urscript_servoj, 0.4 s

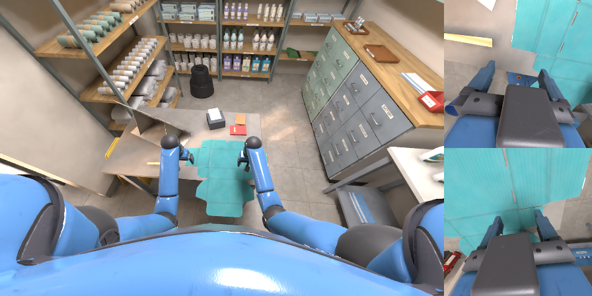R joints -13 11 91 1 -100 14, 499 -112 67, 3 2 -100, 0 -100 -2, 70. L joints 4 4 110 1 -106 -4, 474 242 119, 13 -1 -99, 0 -100 1, 94. Torso joints 744. Base. Camera 99 4 856, 54 3 -84, 6 -100 0
servoj([-0.2336, 0.1940, 1.5887, 0.0171, -1.7466, 0.2362]) # right
rq_move(66) # right
servoj([0.0763, 0.0633, 1.9131, 0.0162, -1.8446, -0.0685]) # left
rq_move(0) # left
set_torso([0.744])
set_base([0.000, 0.000, 0.0000])

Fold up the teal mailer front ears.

servoj([-0.1438, 0.3657, 1.3061, 0.0395, -1.5749, 0.1453]) # right
rq_move(135) # right
servoj([0.0024, 0.2781, 1.5154, 0.0511, -1.6488, 0.0112]) # left
rq_move(135) # left
set_base([0.000, 0.000, 0.0001])
